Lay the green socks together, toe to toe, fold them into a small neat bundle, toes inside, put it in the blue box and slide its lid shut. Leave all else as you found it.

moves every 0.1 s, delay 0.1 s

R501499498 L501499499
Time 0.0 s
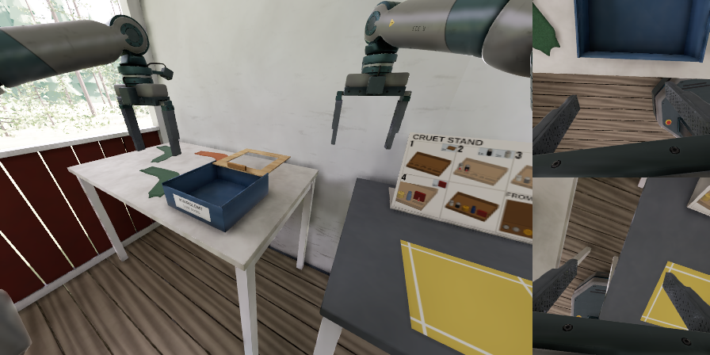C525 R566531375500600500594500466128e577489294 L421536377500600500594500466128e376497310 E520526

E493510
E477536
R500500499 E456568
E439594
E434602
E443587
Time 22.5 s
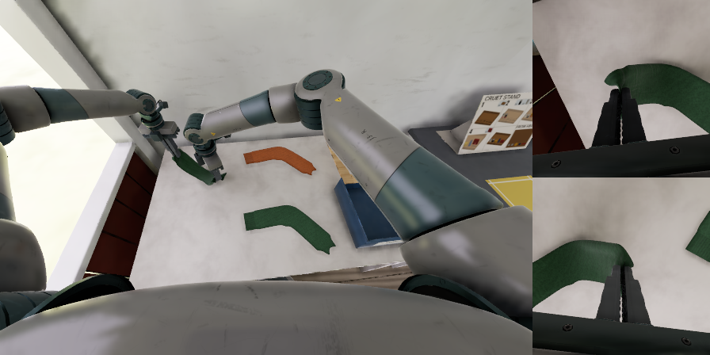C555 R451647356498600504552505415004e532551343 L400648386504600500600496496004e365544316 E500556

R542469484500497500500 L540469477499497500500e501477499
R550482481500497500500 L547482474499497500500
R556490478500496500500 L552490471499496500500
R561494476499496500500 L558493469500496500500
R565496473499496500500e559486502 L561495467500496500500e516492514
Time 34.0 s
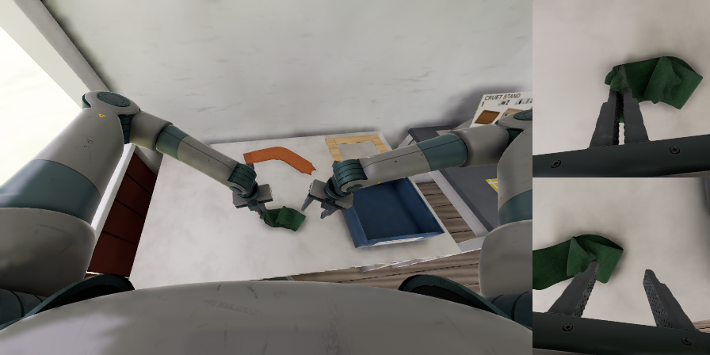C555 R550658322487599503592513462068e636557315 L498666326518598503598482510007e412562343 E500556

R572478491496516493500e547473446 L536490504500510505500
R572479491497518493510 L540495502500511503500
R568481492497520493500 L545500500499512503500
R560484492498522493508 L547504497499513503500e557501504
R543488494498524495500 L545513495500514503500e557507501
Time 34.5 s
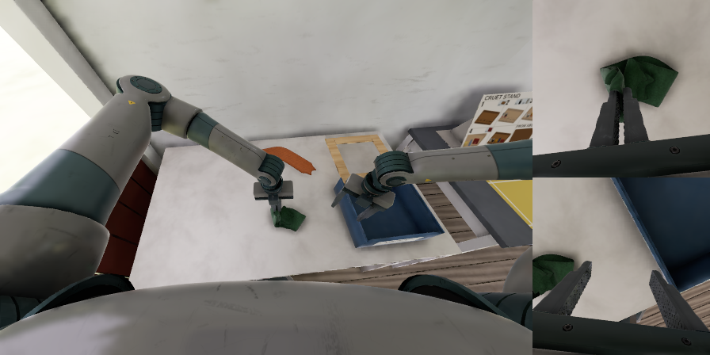C555 R578650319496600501580503441095e653548292 L514664327512599500599488495007e433559347 E500556

R525493496499525497507 L538521493500513503500e551514498
R510496499500525498500 L528526494500510501500e536520496
R503498499500525499505 L518526495e522519496
R500499499500525499500 L511524497500503498500
R499499499500526500506 L508521497
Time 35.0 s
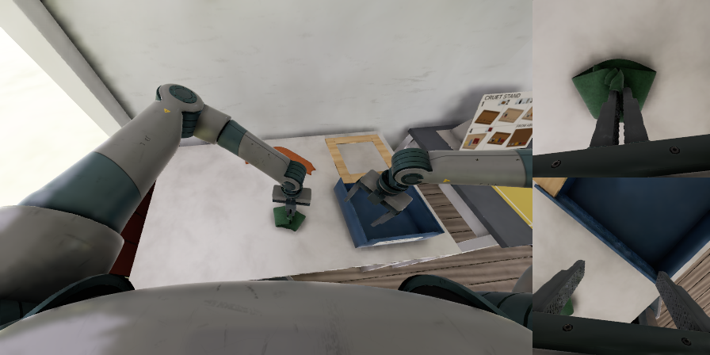C555 R585648318499600500556501417107e656548286 L526673325510599498598490483007e447565345 E500556

R499500499500526500500 L507516498500501498500
R499500499500526500505 L507511498500501498510
R499500499500526500500 L509505498
R499499499500526500505e498500502 L511501497501500499531
R499499499500526500500 L513499496
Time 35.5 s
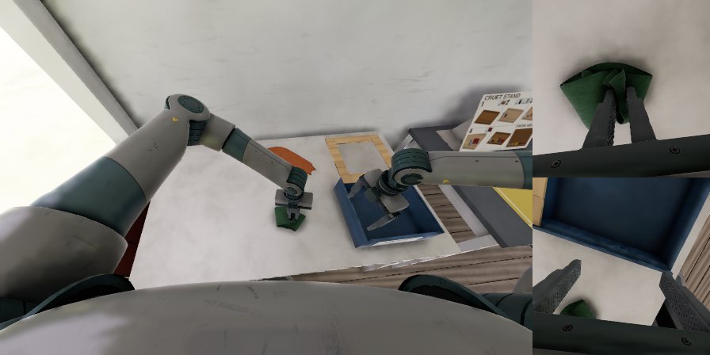C555 R585649318500600500523501403123e656550285 L529678325512599498598488481043e449569344 E500556

R499499499500525500504 L513497496500500500509
R499499499500525500500 L509494497500500501500
R499499499500524500500 L505489498500500501503
R499500499500519500500 L499479499501500502500
R497500499500514500500 L493470500501500504504
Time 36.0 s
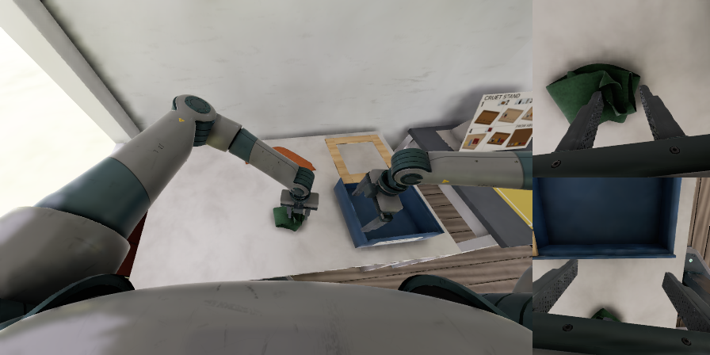C555 R584649318500600500489500401127e656550285 L533675324511599498598489482055e453568344 E500556

R488502501 L483465501501500504500e495469506
R477505503 L472466502501500504506
R462509505e476507544 L456469503501500503500
R450512506 L443472503500500503505
R443513507 L433475503500500503500
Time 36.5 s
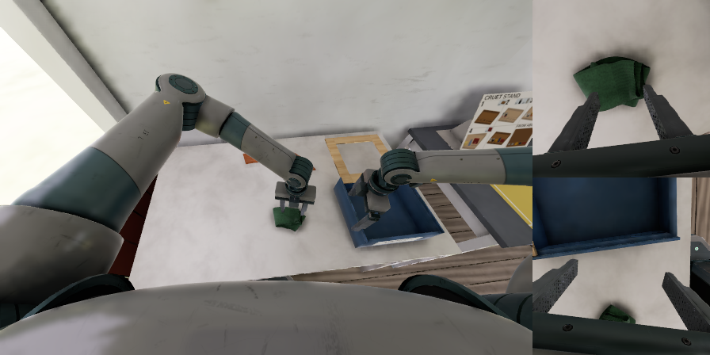C555 R575651320500600500483500401127e650552296 L521662325506600500598494481070e444556347 E500556

R440514507 L429477502500500503505e439471501
R439515507 L427479502e437471497
R439515507 L427480501500500502505
R439515507500500500500e445520550 L426482502500500502500
R440514507e443520545 L425483502500500502504
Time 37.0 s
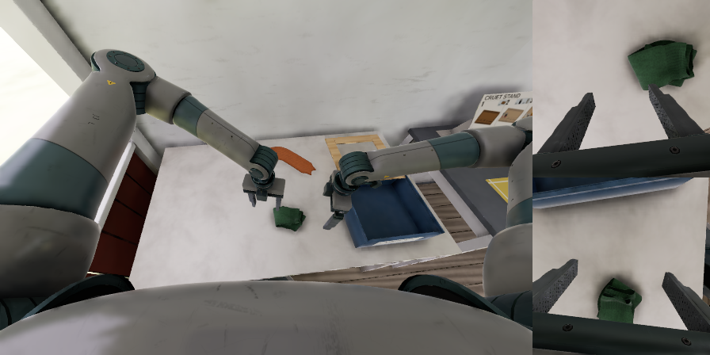C555 R552657323500600500483500401127e631560319 L493654326503600500598497481080e419545345 E500556

R440514507e442519541 L425484502500500502500
R442514507e444520535 L426484502500500502504
R444514507e446519530 L428485501500500502500e427487469
R449513506 L431486501500500502500e426495464
R460510504 L442489501500500502500e439499467
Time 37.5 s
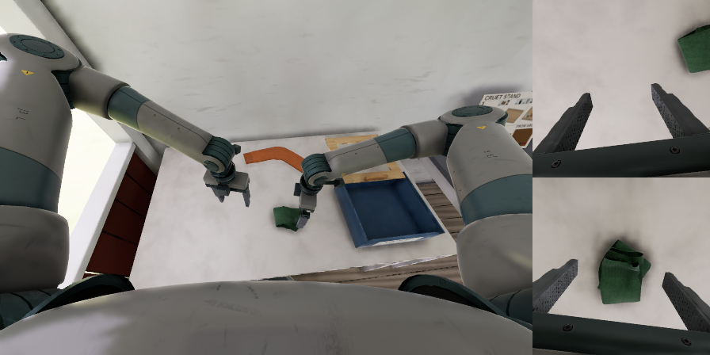C555 R530663326500600500483500402127e609568333 L464648328501600500598499481088e390538335 E500556

R473506503 L456492500
R486502501 L474495500
R495501500
hold
hold
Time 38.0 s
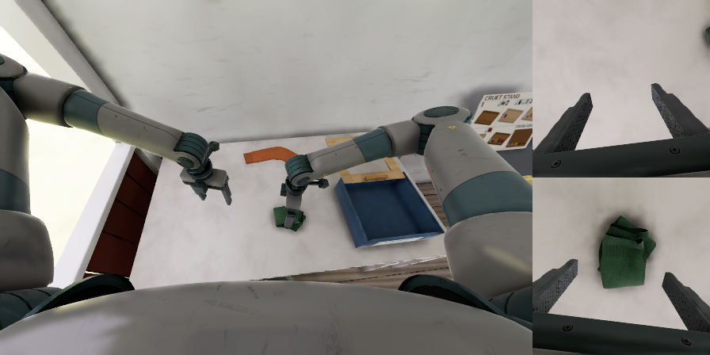C555 R523665327500600500483500401127e602570336 L453646328500600500598500481088e379538328 E500556

hold
R500500499
hold
L501499499
R501500499
hold
L501500499
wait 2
R502510498
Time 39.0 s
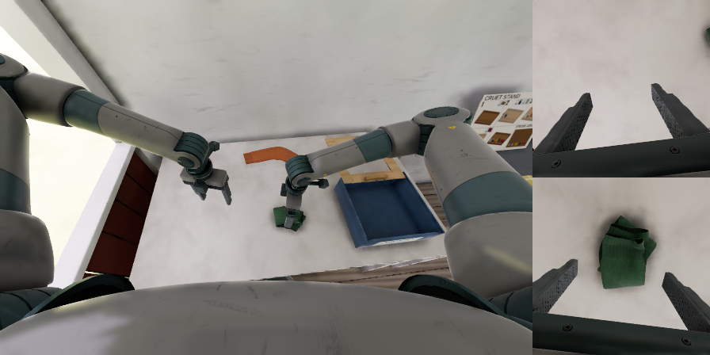C555 R523665327500600500483500401127e603570336 L453646328500600500598500481088e379538328 E500556

R503521497
R504536495
R505543495
R504543495
R503538497e497522494
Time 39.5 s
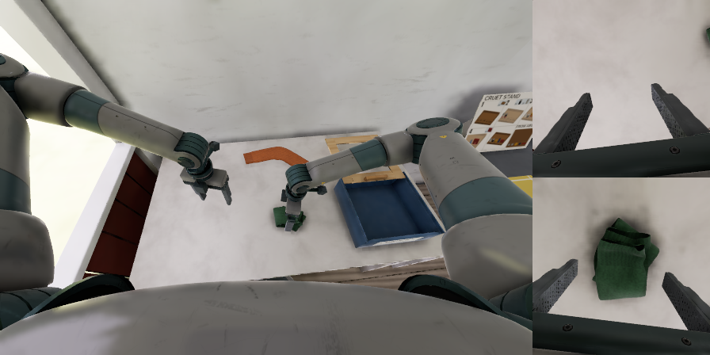C555 R524677326500600500483500401127e602579333 L453646328500600500598500481088e379538328 E500556

R501529498
R500521499
R500512499
hold
hold
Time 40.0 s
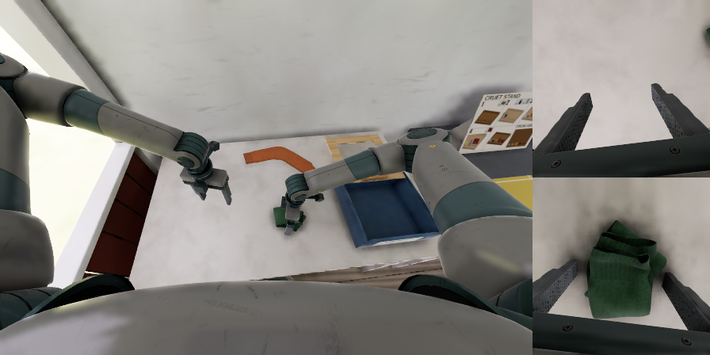C555 R525686325500600500483500401126e601583332 L453646328500600500598500481088e379538328 E500556

R500500499500500500460
R500500499500500500460
R500500499500500500460
R501500499500500500460
R500500499500500500490
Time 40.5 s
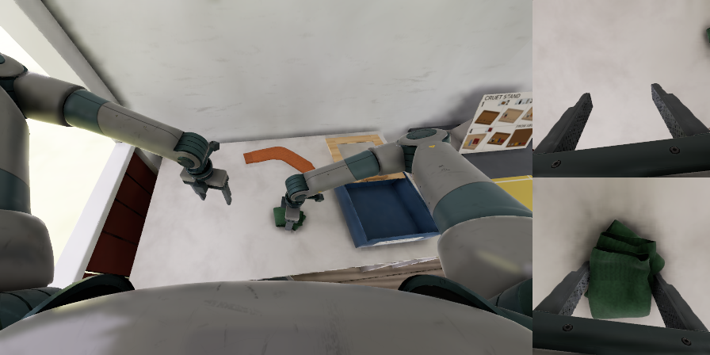C555 R525686325500600500483500401056e601583332 L453646328500600500598500481088e379538328 E500556

R500500500500500500490
R500500500500500500490
R500500499500500500490
R501500500501500500490
R501500499500500500490
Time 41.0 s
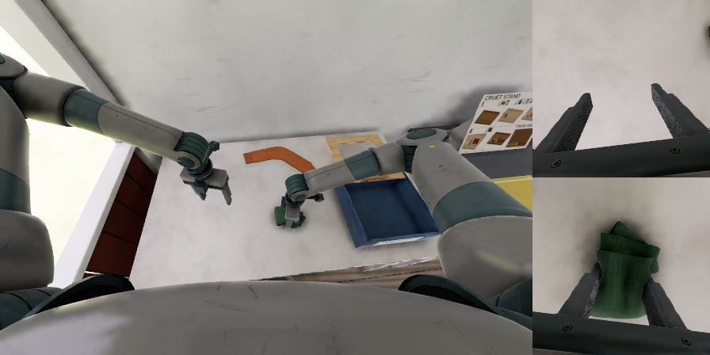C555 R525686326500600500483500401041e601583332 L453646328500600500598500481088e379538328 E500556

R500500499500500500490
R500500499500500500490
R500500499500500500490
R500500499500500500490
R500500499500500500490
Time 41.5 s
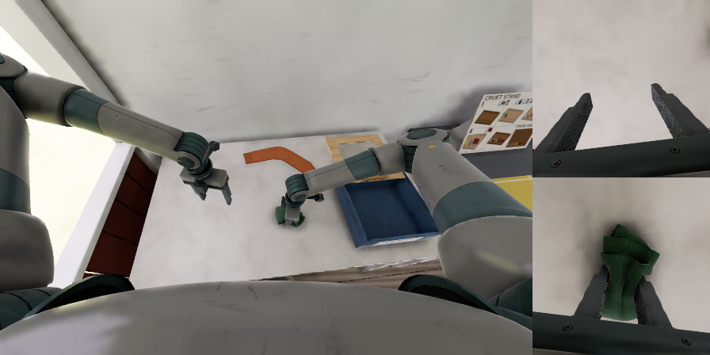C555 R525686326500600500483500401026e601583332 L453646328500600500598500481088e379538328 E500556

R500500499500500500490
R500500499500500500490
R500500499500500500490
R500500499501500500490
R501500499501500500491
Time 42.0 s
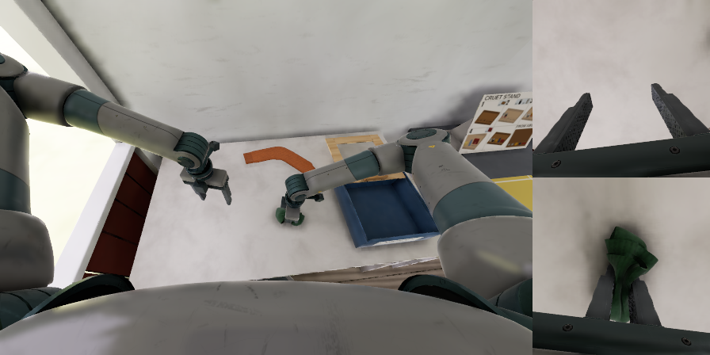C555 R525686326500600500483500401018e601583332 L453646328500600500598500481088e379538328 E500556

R501499499500500500491
R501489499500501500491
R502478500
R503463500
R506453500e512469505
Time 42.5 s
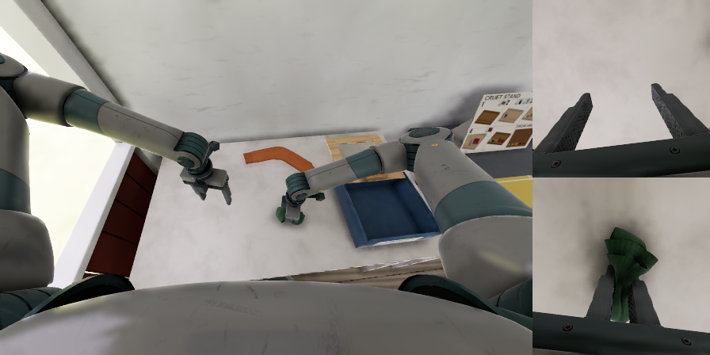C555 R525680325500600501483501402017e603581332 L453646328500600500598500481088e379538328 E500556

R513445500e518459504
R519442500
R522447500
R521456499499500500500
R515472499
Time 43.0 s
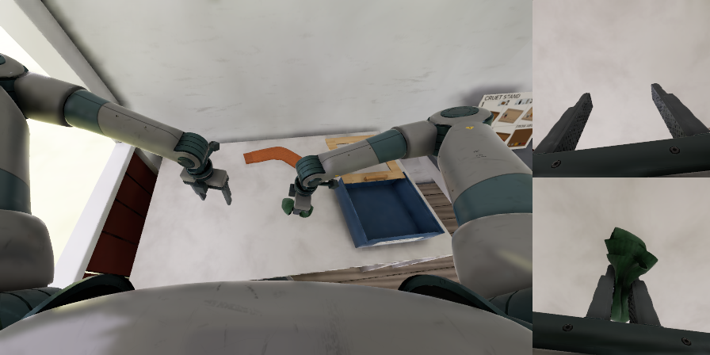C555 R531660326500600501483501402017e611566332 L453646328500600500598500481088e379538328 E500556

R508485499
hold
hold
hold
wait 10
R507497500500500500500
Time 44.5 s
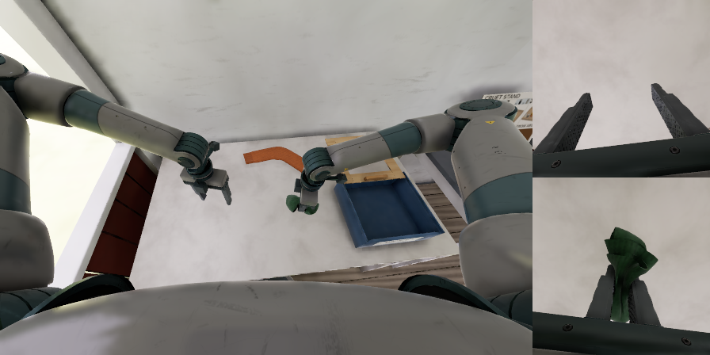C555 R533656326500600500483500401017e614563331 L453646328500600500598500481088e379538328 E500556

R516494500500499500500
R531490501500498500500
R545487502500496500500e542481473
R557486503500495500500e552478463
R564486503500495500500e556477455
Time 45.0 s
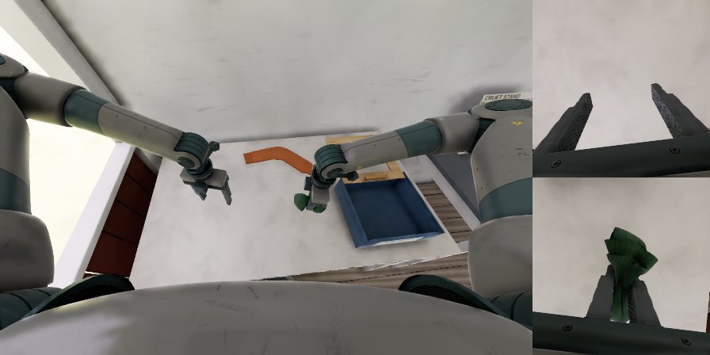C555 R546653327500600500487500401017e626558324 L453646328500600500598500481088e379538328 E500556

R567488503500495500500e556479449
R567492503500495500500e551482447 L500499499
R568495503500494499500e547484446
R569499503500494499500
R570500503500494499500
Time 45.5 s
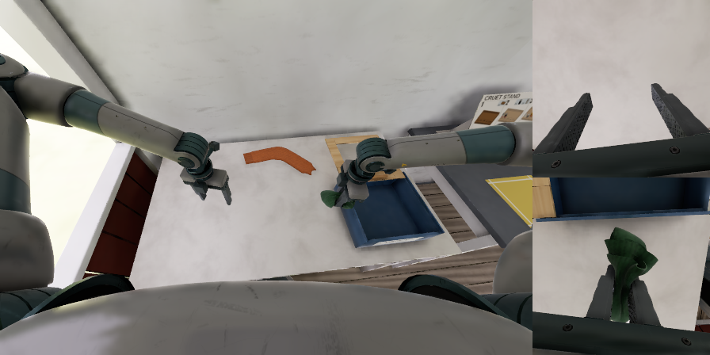C555 R572650329500600500494500400017e646551303 L453646328500600500598500481088e379538328 E500556

R571501503500494500500
R572502504500494500500
R572503503500493500500e526496445
R569504504500494499500e520496453
R565506503500494499500e516497459
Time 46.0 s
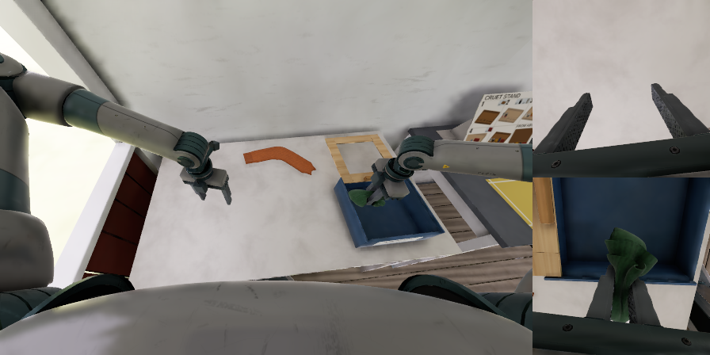C555 R600651331499600500502500400017e659549280 L453646328500600500598500481088e379538328 E500556

R557511503500495499500e511501468
R550517502500495499500e507504478
R542531502500496499500e503507490
R536545501501496499500e499511501
R526553501e496512511
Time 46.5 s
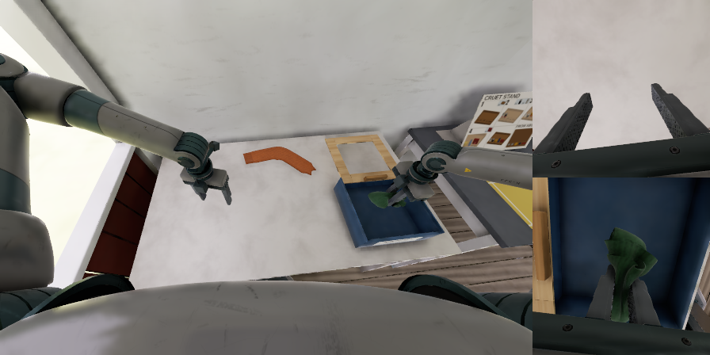C555 R620660332500600500508500400017e662550272 L453646328500600500598500481088e379538328 E500556

R517554500
R509549499
R504543499e493520515
R501535499500499500500e494520511
R499526499500499500540e495515509
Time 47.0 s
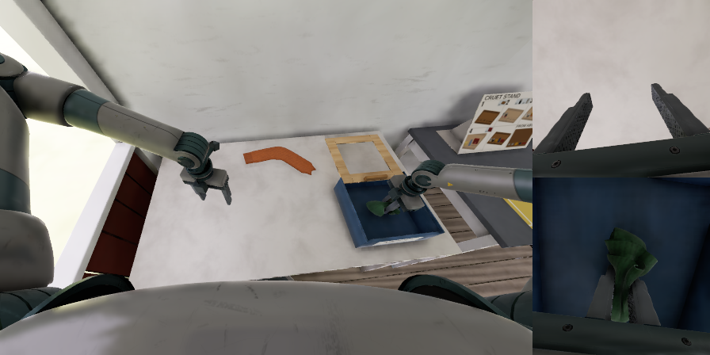C555 R625679332500600500509500400017e659557277 L453646328500600500598500481088e379538328 E500556

R499514499500499500540
R499504499501499500540
R500499499501499500540
R500498499500500500540
R499498499500500500522
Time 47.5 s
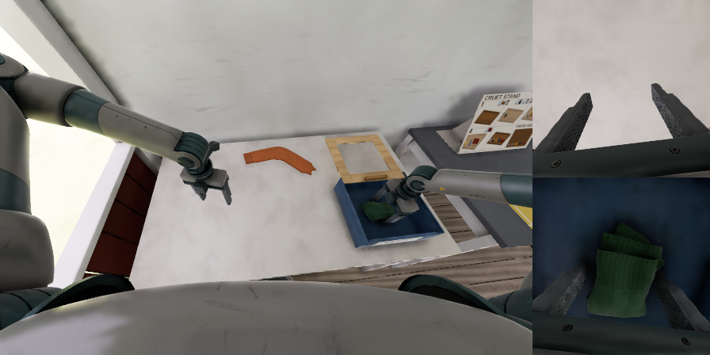C555 R625683332500600500510500401108e659559278 L453646328500600500598500481088e379538328 E500556

hold
hold
hold
R500499499
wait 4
R499499499
hold
hold
R499491499
R499482499
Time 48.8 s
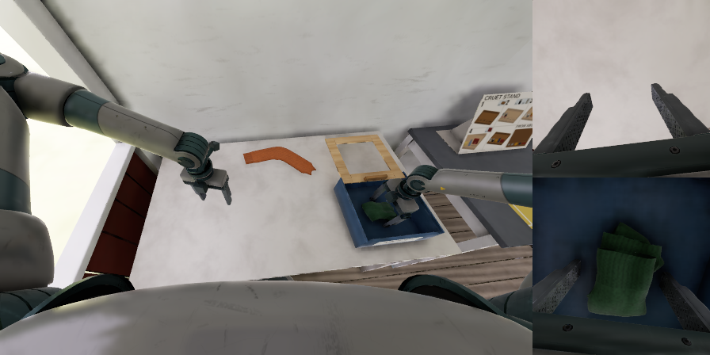C555 R624682332500600500510500401119e659559278 L453646328500600500598500481088e379538328 E500556

R499468500
R500457500500500500492
R500447501
R500442501500500500478
R499439504
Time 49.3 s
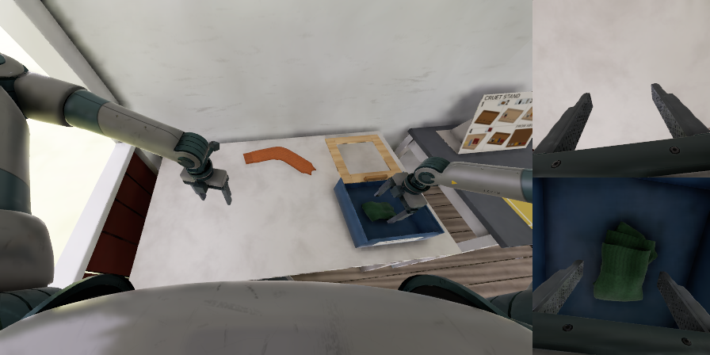C555 R624668333500600500510500401096e662554271 L453646328500600500598500481088e379538328 E500556

R498442509500500500473
R497457521
R495475534500500500473e493492526
R494489550e486493545
R493496562500500500476
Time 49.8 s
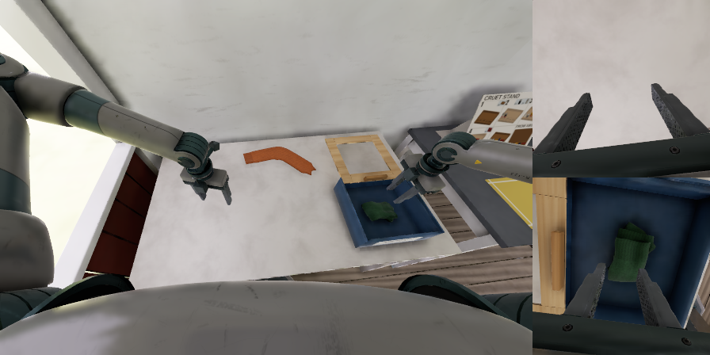C555 R624651340500600501510501401034e661549274 L453646328500600500598500481088e379538329 E500556

R492498570
R491498571500500500490
R492499562
R493501548
R496510530
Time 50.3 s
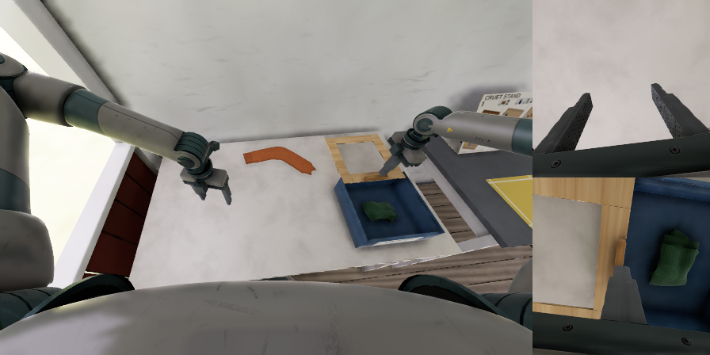C555 R621650366499600499510500401000e651550295 L453646328500600500598500481088e379538328 E500556

R498519516
R499526505
R499528500
R500524496
R501519491
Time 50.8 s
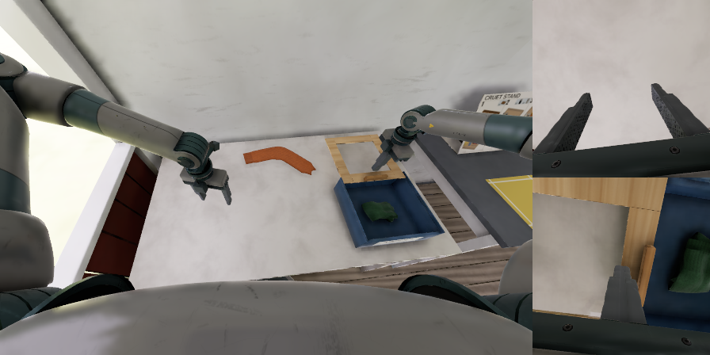C555 R620658372499600500510500401000e648554300 L453646328500600500598500481088e379538328 E500556

R501512486
R502506481e507498489
R502503478
R501503478
R501503484
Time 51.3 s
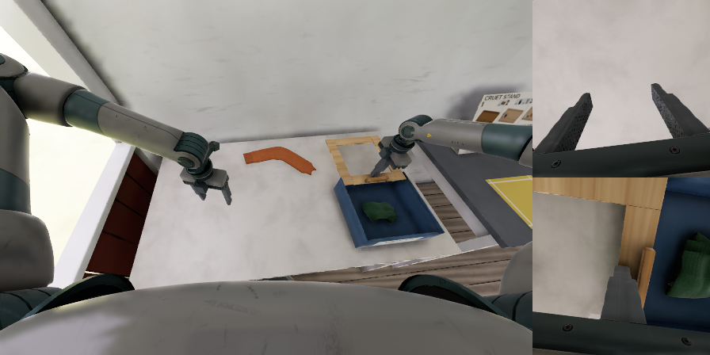C555 R621662367500600501510501401000e651554297 L453646328500600500598500481088e379538328 E500556

hold
hold
hold
hold
R500502488
R502502479
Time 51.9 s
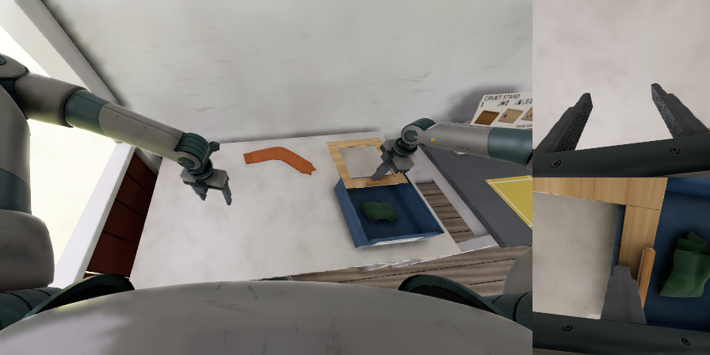C555 R621662364500600501510501401000e652554295 L453646328500600500598500481088e379538328 E500556

R503502467
R504502457
R505502447
R506502438
R507502431
